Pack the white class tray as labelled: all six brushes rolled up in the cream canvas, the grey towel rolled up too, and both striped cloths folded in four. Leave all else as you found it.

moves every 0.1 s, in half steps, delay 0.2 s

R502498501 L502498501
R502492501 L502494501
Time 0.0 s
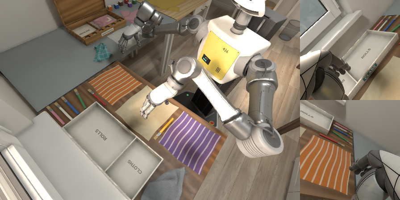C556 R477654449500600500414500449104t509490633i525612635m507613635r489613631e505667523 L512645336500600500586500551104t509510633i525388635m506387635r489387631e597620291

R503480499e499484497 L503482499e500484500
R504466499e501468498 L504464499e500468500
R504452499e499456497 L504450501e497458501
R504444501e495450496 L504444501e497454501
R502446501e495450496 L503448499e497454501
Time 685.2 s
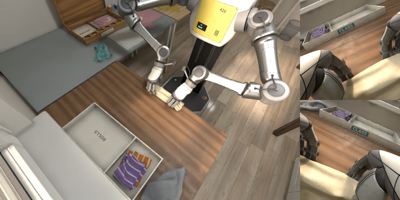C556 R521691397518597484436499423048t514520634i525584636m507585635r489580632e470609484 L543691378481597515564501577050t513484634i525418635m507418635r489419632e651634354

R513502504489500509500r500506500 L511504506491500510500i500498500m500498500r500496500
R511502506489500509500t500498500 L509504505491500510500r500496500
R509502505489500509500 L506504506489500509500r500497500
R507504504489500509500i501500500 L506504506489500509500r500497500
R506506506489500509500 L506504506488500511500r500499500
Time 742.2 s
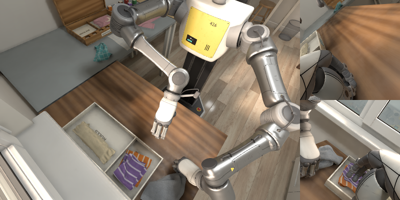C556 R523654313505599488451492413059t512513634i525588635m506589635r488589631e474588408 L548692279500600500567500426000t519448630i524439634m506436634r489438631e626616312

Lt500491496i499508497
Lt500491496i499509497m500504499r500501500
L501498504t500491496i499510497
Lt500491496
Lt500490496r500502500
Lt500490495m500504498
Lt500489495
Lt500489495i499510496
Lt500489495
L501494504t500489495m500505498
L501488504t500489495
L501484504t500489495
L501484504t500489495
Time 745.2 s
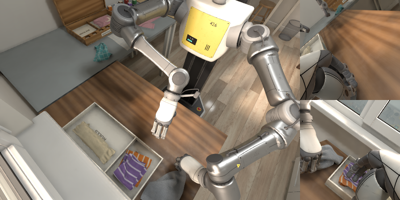C556 R525655315505599488451492413059t512513634i525588635m506589635r488589631e478588412 L550685282500600501567500426000t519449630i525440634m507436634r489440631e633613316

Lt500489495 B443501501
Lt500489495 B443500501
Lt500489495 B448500501
Lt500489495 B458500500
Lt500489495 B471501500
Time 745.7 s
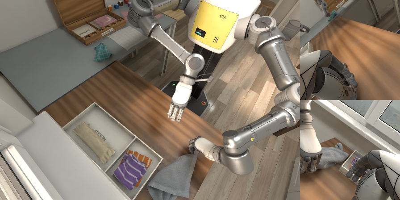C556 R545653338505599488451491413059t512513634i525588635m506589635r488589631e497588434 L571684305500600500567500426000t519449630i525440634m507436634r489440631e652613338

Lt500489495 B485501500
Lt500489495
Lt500489495
Lt500489495
Lt500489495
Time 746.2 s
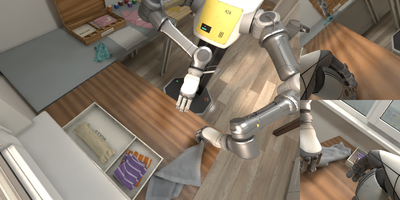C556 R552654345505599488451492413059t512513634i525588635m506589635r488589631e502588440 L577685312500600500567500426000t519449630i525440634m507436634r489440631e656613344

Lt500489495
Lt500489495
Lt500489495
Lt500489495
Lt500489495
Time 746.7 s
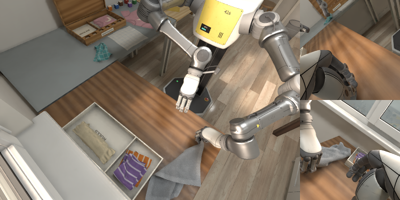C556 R552653346505599488451492413059t512513634i525588635m506589635r488589631e502588440 L577684312500600500567500426000t519449630i525440634m507436634r489440631e657613344

Lt500489495
Lt500489495
R495496509 L499490502500498500500t500487494i497511496
R481496519497498501500 L496476499502496501500t500487494
R471496526495498503500 L494462498501494503500t501487494
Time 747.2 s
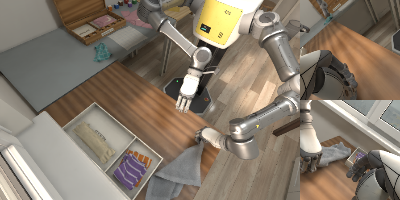C556 R552654346505599488451492413059t512513634i525588635m506589635r488589631e502588441 L577684312500600500567500426000t519449630i525440634m507436634r489440631e657612344

R469496530492498504500 L494458498501492503500t501486494m499506498
R472494529492498504500 L494458498503492503500t501486494i499512495
R472496529495498503500 L497458497503492503500t501486494r500501500
R471496526495498503500e474502527 L497458497503492503500t501486494
R471494526495498503500e476496528 L494458498503492505500t501486493
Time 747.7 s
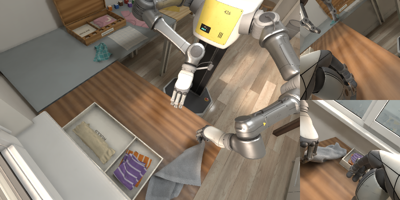C556 R544653352502598482453486413059t512513634i525588635m506589635r488589631e494589448 L575675311498600502572503431000t519448631i525439635m506437635r489440631e659609344

R472494529495498503500 L494458498503492505500t501486493i497513495r500501500
R474496527493498502500 L494460498505492504500t501486493e497484501
R475496526493496502500 L494458498504490506500t501486494m500506498
R473496525495496503500 L494460498503490505500t501486494
R475494526494498504500 L496460499503490505500t501486493
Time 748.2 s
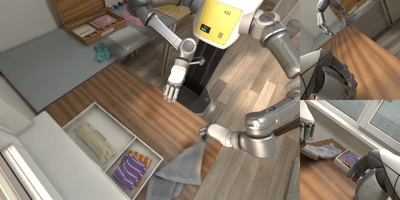C556 R536652358500597477455479413059t512513634i525588635m506589635r488589631e486589457 L574664309493600505577509437000t519448631i524439635m506437635r489442631e661604344

R476494524494498504500 L496458499504490506500t501485493m500506497r500501500
R477496524493496502500 L496458501504490506500t501485493
R477496524493496502500e482504530 L494460500504490506500t501486493i498514494
R477496524492498504500 L493460502504490508500t501486493
R478496522492498504500 L494458500504488508500t501486493
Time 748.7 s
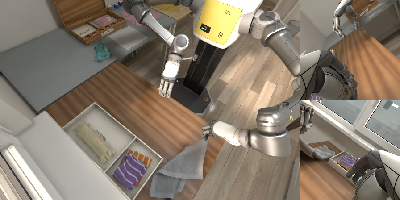C556 R530651364498596471459473413059t512513634i525588635m506589635r488589631e481590466 L572654308488599508582515445000t519447631i524439635m506438635r489443631e664600344

R478496522495496503500 L496458501506488508500t501486493
R477494524495496503500 L493456502505488510500t501486493
R477496524492496504500 L491456503505486512500t501486493
R479496525492496504500 L492456504505486512500t501486493e511488499
R480494523492496504500 L492458504505486512500t501486493e512484502
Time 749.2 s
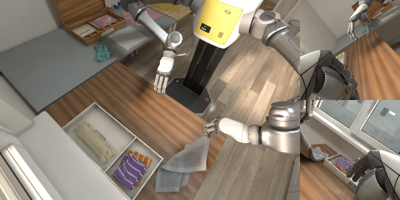C556 R523650369496594465462467414059t512513634i525588635m506589635r488589631e476593475 L570642308479597511586524455000t519447631i525439635m506439634r489443631e668598344

R480496523492496504500 L492458504505486512500t501486493e512488502
R482496522493496502500 L490458505505486512500t498510504i500500501m501496503e512498502
R482494522493496502500 L490460505505486512500t499507504i500504501m501500503r499502500e515498505
R482496522492496504500 L491462508505486512500i500505500m501501502e512492502
R482496522492496504500 L491460508504486514500i500506499m500505500
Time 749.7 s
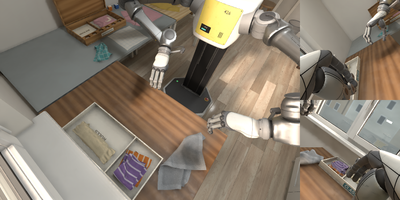C556 R518649374494591459467459415059t512513634i525588635m506589635r488589631e472595484 L567631308467594511588535468000t518451633i525439636m506440634r489443631e674594345

R483496520493496502500e493506529 L491460510504486514500t501493498i499506498m500502499
R489496515495496503500 L493472508503490509500t502484494i498511496m499504498
L496486505t502481492i497512495m499504497
Lt501489496i498509497m500503499
Lt500499499i499504499m500499500
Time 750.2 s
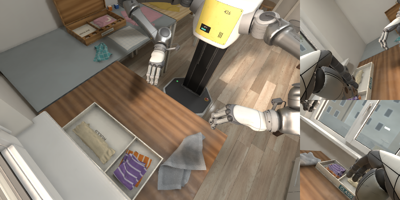C556 R514648379493588453471454416059t512513634i525588635m506589635r488589631e470596491 L565623310457590510587545479000t518452634i526443636m506444635r488445631e678592347

Li499504499
Li499503499
hold
L504512495499498497500t500499499i500501499m500499501r500498500
L509530484498494493500t500501500i500500499
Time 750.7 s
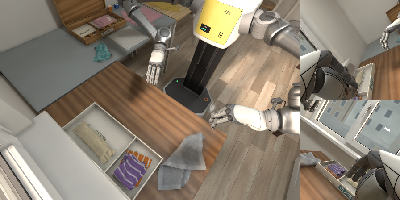C556 R514648378493588454471454416059t512513634i525588635m506589635r488589631e470596491 L564623310457589510587545479000t518454634i525443636m506443634r488445631e678592347

L513540479497492491500t499507500i500495500m501496501r500494500
L513540479497492491500t499504500i500498500m500499500r500497500
L512538481499494491500t499506500i500495500m500496500r500495500
L512538481499494491500t500502500i500498500m500498500r501498500
L512538481497492491500t499505500i500495500m500495500r501495500
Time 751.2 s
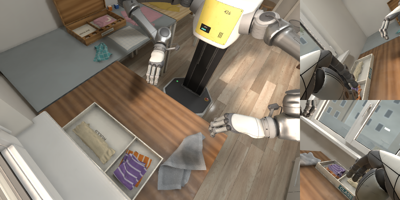C556 R514648378493588454471454416059t512513634i525588635m506589635r488589631e470596491 L568633304463593507591538484003t517459634i525440636m506440635r488439631e678594346

L512536483497494491500t500501501i500499500m500498500r500498500e485500495
L512536483499494491500t499504501i500496500m500495500r500496500e486502498
L510534482499494491500t500501500i500499500m500498500r500499500
L509536484499494491500t499504500i500496500m500496500r500496500
L509536484498494493500t500501500i499500500m500501500r500500501
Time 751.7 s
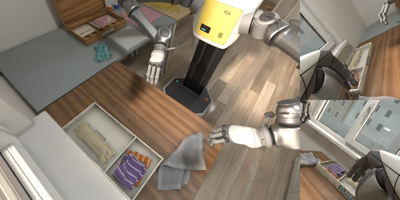C556 R514648378493588453471454416059t512513634i525588635m506589635r488589631e470596491 L571644298470595504595530489013t516464635i525435636m506434635r489434631e676595346

L509534484498494493500t499503500i500497500m500497500r500497500
L509532486498494493500t500501500i500499500m500499500r500499500
L508532488498496493500t499504500i500496500m500496500r500496500
L508532488498496493500t500501500i500499500m500499500r500499500
L507532490500496494500t500503500i500497500m500497500r500497500
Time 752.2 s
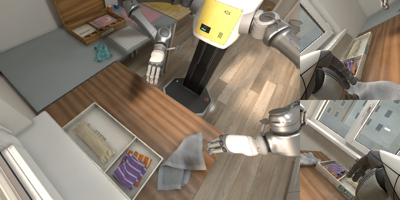C556 R514648378493588454471454416059t512513634i525588635m506589635r488589631e470596491 L574654293477597502597523494020t516467634i525432636m506432635r489431631e674599345

L507532490499496496500t500500499i500500499m500499500r500499500
L507532490497496495500t499503500i500497500m500496500r500496500
L505532491497496495500t500501500i500499500m500499500r500499500
L504530493499496496500t499504500i500496500m500497500r500497500e482508498
L506530494499496496500t500501500i500499500m500499500r500499500
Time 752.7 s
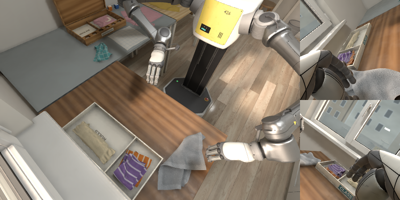C556 R514648378493588454471454416059t512513634i525588635m506589635r488589631e470596491 L576664289482598500598518497026t515470634i525429635m506428635r489427631e672603345

L504528495499498496500t499504500i500496500m500496500r500496500
L504532495499498496500t500501500i500499500m500499500r500499500
L504528495t499504500i500496500m500496500r500496500
L503526497499498497500t500501500i500499500m500499500r500499500
L503526499t499504500i500496500m500496500r500496500
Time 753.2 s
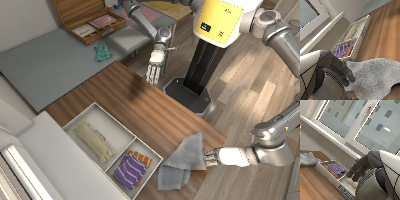C556 R514648378493588454471454416059t512513634i525588635m506589635r488589631e470596491 L577673286485599500599515499033t515474634i525425635m506424635r489424631e669606345

L502528501501498498500t499506500i500494500m500494500r500494500
L502528501t499509500i500491500m500491500r500491500
L499526502t498510500i500490500m500490500r500490500
L501526503499500497500t498511500i500489500m500490500r500490500
L501526503t498511500i500489500m500489500r500489500
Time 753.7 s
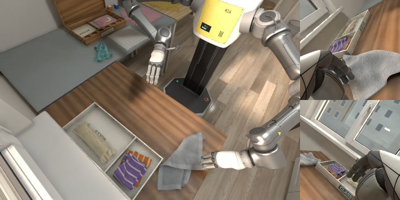C556 R514648378493588454471454416059t512513634i525588635m506589635r488589631e470596491 L577681286486599500599514500053t513484634i525414635m506414635r489413632e666610345

L501524504
L499522504e485512500
L499522502
L499520502
L501520504
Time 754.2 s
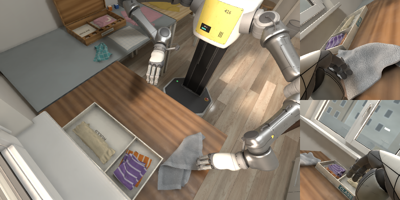C556 R514648378493588454471454416059t512513634i525588635m506589635r488589631e470596491 L578688285487599500599513501075t511494634i525404635m507403635r489403632e664614345

L501522503
L501514503
hold
hold
hold
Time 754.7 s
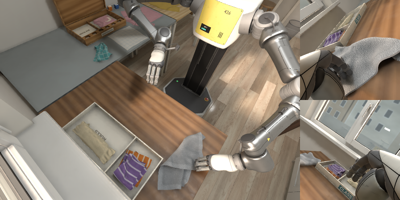C556 R514648378493588453471454416059t512513634i525588635m506589635r488589631e470596491 L578692285487599500599513501076t511495634i525403635m507403635r489403632e663617345

hold
L507502504499500502500i500501500m500501500r500501500
L513504506500500506500t500497500i500503500m500502500r500504500
L517504506499500508500t500500499i500502500m500502500r500501500
L517504506499500508500t500498499i500503500m500504500r500502500
L517502506501500509500t500495500i500506500m500503500r500504500
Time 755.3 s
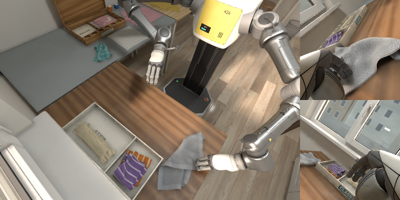C556 R514648378493588454471454416059t512513634i525588635m506589635r488589631e470596491 L579693286483598500598517500074t511493634i525403635m506403635r489405632e667618346

L517504506501500511500t500498500i500503500m500501500r500501500
L517504506499500510500t500499500r500501500
L517502506499500508500t500499500i500503500m500502500r500501500
L517502506499500508500t500498500i500503500m500501500r500503500
L517502506501500509500t500492500i500506500m500503500r500504500
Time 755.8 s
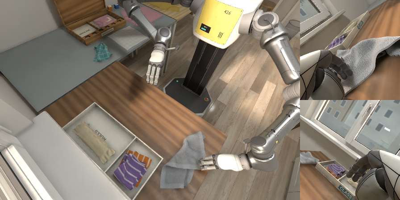C556 R514648378493588454471454416059t512513634i525588635m506589635r488589631e470596491 L583694287473596499596527501069t512491634i525406635m506405635r489407632e673622347

L518500504501500511500t500499500i500503500r500501500
L518500504499500510500t500499500i500503500m500505500r500501500
L517502506499500508500t500499500m500501500r500501500
L515500507501500509500t500493500i500504500m500501500r500503500
L515502505501500511500t500499500i500502500m500503500r500501500
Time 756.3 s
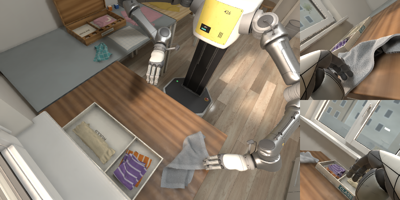C556 R514648378493588454471454416059t512513634i525588635m506589635r488589631e470596491 L587695287465594499594535501062t512487634i525410635m506408635r489410632e678626350

L515502505499500510500t500499500i500502500m500501500r500502500
L515502505499500510500t500494499i499505500m500503500r500504500e503510503
L515502505499500508500t500501500i500502500r500501500e501512503
L515500505499500508500t500502500m500505500
L513502504501500509500i500501500m500505500
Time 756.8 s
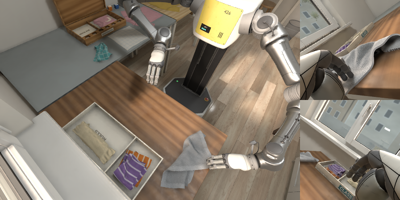C556 R514648378493588454471454416059t512513634i525588635m506589635r488589631e470596491 L591695288456590499590544501053t513481634i525413635m506410635r489415632e682629352

L509500505
L503500505499500502500m500504500
hold
Lm500504500
L499500502499502502500t500499500i500502500m500503500r500502500
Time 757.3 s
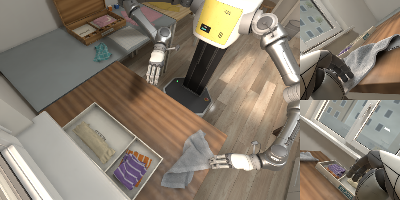C556 R514648378493588454471454416059t512513634i525588635m506589635r488589631e470596491 L593696288452588499588548501055t513484634i525414635m506413635r489413632e684631353

L495500503500502515500t500498500i500501500m500501500r500504500e484538510
L493502502501500530500t501490499i500505500m500503499r500505500e480568523
L493502502502500534500t500498500i500502500m500503500r500502500e471574526
L495500503500500532500t500497500i500505500m500505500r500503500
R499498504 L492500504500500527500t500499501m500504500e460552519
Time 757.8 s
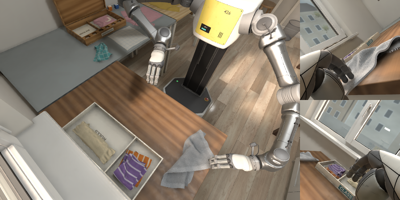C556 R514648378493588454471454416059t512513634i525588635m506589635r488589631e470596491 L591696288437578500578563500046t514478633i525417635m506416635r489418632e681643357

L492500504500500525500t500497500i500502500m500501500r500504500
L494500504500500521500t501488498i500506499m500503499r500504500
L495496503499500516500t500499500i500502500m500503500
L495496503501500511500t500499501i500504501m500504501r500503500
L497496503500500506500t500500501i500503501m500504501r500504500
